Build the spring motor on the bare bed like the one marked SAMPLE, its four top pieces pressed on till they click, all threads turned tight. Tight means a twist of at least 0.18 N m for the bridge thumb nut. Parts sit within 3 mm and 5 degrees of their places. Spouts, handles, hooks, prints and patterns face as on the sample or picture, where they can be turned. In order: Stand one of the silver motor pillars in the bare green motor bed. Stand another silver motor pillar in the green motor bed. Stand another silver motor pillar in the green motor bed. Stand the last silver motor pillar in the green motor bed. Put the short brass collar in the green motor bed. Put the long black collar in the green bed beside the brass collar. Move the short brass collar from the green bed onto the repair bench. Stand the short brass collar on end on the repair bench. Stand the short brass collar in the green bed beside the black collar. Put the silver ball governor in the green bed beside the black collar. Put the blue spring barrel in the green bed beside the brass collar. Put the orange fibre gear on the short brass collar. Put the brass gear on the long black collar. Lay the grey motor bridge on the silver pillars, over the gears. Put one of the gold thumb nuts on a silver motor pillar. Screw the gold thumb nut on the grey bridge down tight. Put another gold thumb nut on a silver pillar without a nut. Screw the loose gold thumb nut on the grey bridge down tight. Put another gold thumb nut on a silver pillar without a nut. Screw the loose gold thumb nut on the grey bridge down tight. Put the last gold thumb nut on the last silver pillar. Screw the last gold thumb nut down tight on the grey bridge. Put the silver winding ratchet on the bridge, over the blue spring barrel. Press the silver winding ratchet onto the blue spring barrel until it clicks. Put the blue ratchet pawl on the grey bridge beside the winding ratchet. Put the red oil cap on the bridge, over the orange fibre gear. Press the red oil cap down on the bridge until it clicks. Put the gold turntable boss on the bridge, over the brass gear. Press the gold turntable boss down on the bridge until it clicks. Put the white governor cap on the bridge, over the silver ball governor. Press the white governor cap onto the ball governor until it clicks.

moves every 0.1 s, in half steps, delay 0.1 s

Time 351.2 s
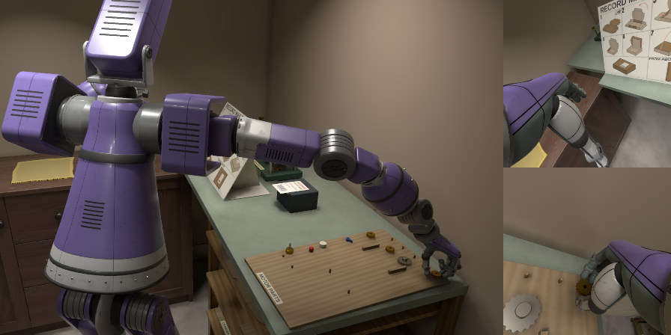C523 R636672484500600499600500498029t515524624i524569625m507569625r490540566e551582470 L407617610500600500480500402096t515512623i521394624m504394625r487393622e342604557

hold
Rt500502500i500499500m500498500
Rt500504500i500496500m500495500
hold
Ri500496500m500495500
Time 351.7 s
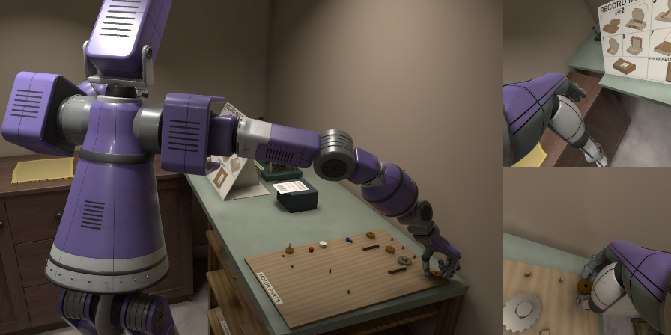C523 R636672484500600499600500498025t515526624i524567625m507566625r490540566e551582471 L407617610500600500480500402096t515512623i521394624m504394625r487393622e342604557

Rt500503500i499496500m500495500
Rt500500501i499496500m500495500
Ri499500500m500499500
Rt501506499i500499500m499498499r500500499
